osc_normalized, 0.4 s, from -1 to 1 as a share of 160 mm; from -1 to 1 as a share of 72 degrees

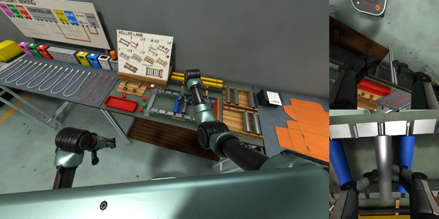R 600 -187 74, -1 0 -100, 33 94 0, 25, tips 0 -20 145, 12 22 146, -12 22 146. L 331 271 129, 21 0 -98, -15 99 -3, 36, tips 0 27 145, 12 -26 146, -12 -26 147. Base. Camera 125 -5 731, 55 -5 -83, -8 -100 0

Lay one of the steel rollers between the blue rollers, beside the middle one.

[-0.005, -0.007, -0.004, 0.000, 0.000, 0.000, 0.84, 0.000, 0.000, 0.000, 0.000, 0.000, 0.000, 0.000, 0.000, 0.000, 0.000, 0.000, 0.000, 0.000, 0.000, 0.000, 0.43, 0.000, 0.000, 0.000, 0.000, 0.000, 0.000, 0.000, 0.000, 0.000, 0.000, 0.000, 0.000]
